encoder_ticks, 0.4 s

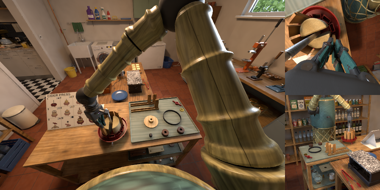R joints 132 -3 55 113 -54 -47 33, 510 201 217, 0 -1 -100, -82 57 0, 8. Torso joints 663. Base. Head -8 40. Camera 135 -12 741, 76 -11 -64, -14 -99 0
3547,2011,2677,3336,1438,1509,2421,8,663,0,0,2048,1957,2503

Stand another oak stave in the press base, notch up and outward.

3544,2009,2673,3336,1435,1513,2421,0,663,0,0,2048,1959,2503
